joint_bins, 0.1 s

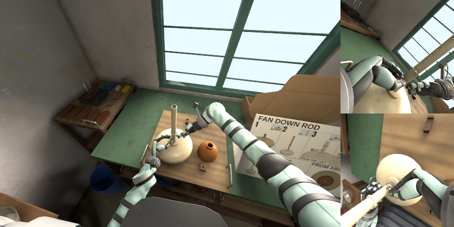R joints 51 18 -39 61 124 -103 102, 442 23 117, -70 71 -11, 29 14 -95, 0, tips 13 33 105, 14 45 106, 5 38 54. L joints -16 -2 -22 110 -41 -7 131, 417 70 123, 66 -75 0, -75 -65 9, 11, tips 13 -26 105, 18 -49 105, 4 -50 105. Torso joints 292. Base. Camera 114 13 640, 67 11 -74, 16 -99 -1

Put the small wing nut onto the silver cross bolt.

127 128 129 130 127 129 127 0 127 125 129 128 131 129 128 128 128 128 128 128 128 128 128 128 0 128 128 128 128 128 128 128 128 128 128 128 128 128
